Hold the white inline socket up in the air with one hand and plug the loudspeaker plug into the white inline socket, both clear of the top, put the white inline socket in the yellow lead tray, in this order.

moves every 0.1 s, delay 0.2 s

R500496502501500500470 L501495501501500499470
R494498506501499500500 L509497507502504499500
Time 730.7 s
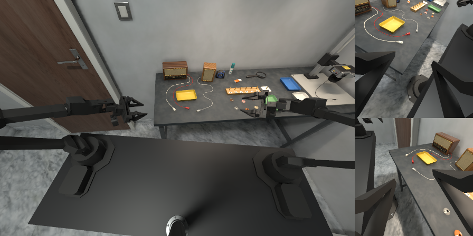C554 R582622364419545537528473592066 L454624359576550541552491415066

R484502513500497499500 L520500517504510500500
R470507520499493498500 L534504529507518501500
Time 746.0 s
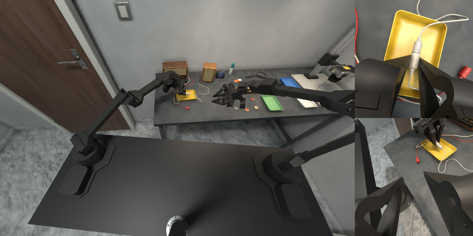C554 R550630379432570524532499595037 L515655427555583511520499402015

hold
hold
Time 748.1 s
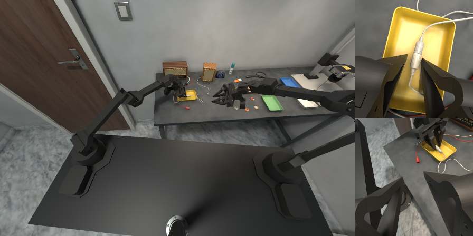C554 R550630379433570524532499595037 L515665427556582511519500402025

L499472502502500498500
L495454503503500497500
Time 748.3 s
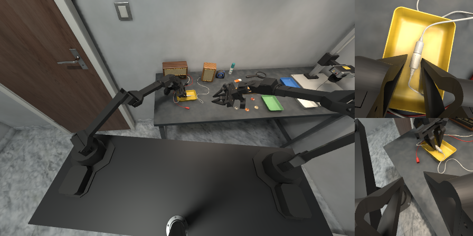C554 R550630379433570524532499595037 L515665427556582511519500402025

L490436500
L485419497
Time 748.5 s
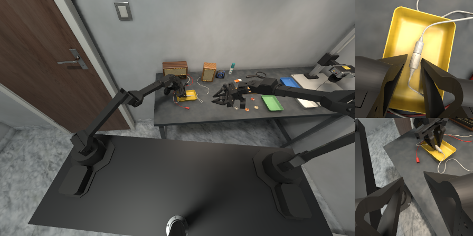C554 R550630379433570524532499595037 L515665426556582510519499402025

L480413493504500495500
L476418489
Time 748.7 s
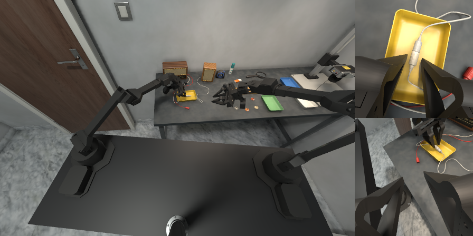C554 R550630379433570524532499595037 L513660426555583510519499402026

L475428488
L477438489
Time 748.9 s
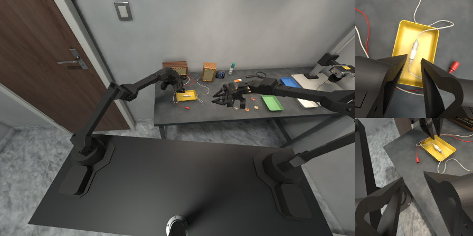C554 R550630379433570524532499595037 L510650424556582510519499402026

L484452492
hold
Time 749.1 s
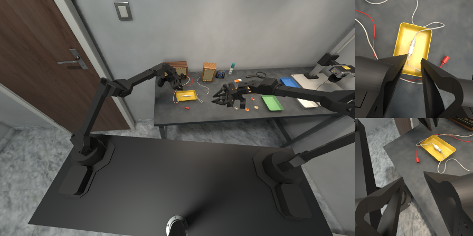C554 R550630379433570524532499595037 L506642422557582510519499402026

hold
hold
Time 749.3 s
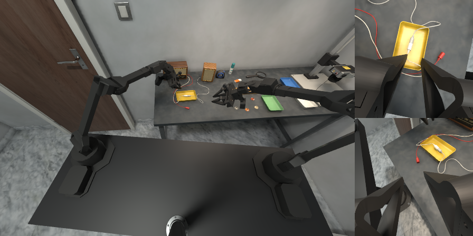C554 R550630379433570524532499595037 L503638420557582510519499402026

hold
hold
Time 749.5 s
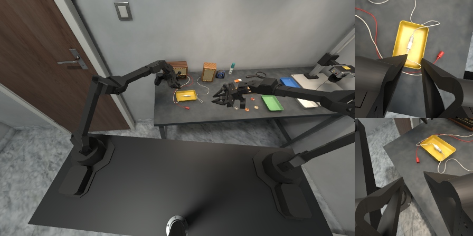C554 R550630379433570524532499595037 L503638420556582510519499402026

hold
hold
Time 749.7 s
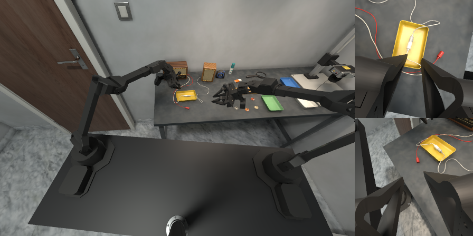C554 R550630379433570524532499595037 L503638420556582510519499402026

hold
hold
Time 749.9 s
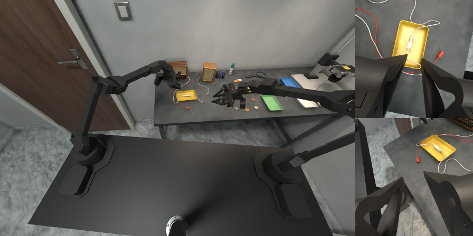C554 R550630379433570524532499595037 L503638420556582510519499402026

hold
hold
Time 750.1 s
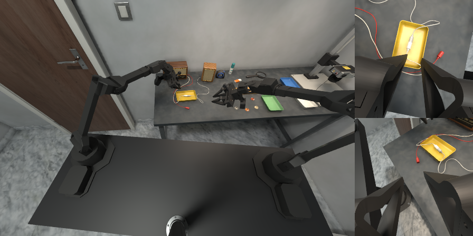C554 R550630379433570524532499595037 L503638420556582510519499402026

hold
hold
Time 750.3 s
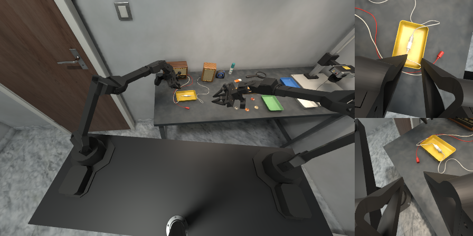C554 R550630379433570524532499595037 L503638420556582510519499402026

hold
hold
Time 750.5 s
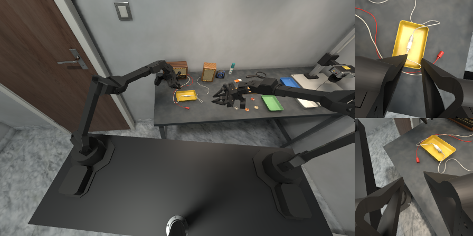C554 R550630379433570524532499595037 L503638420556582510519499402026

hold
hold
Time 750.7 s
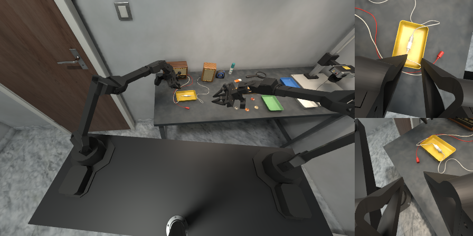C554 R550630379433570524532499595037 L503638420556582510519499402026

done
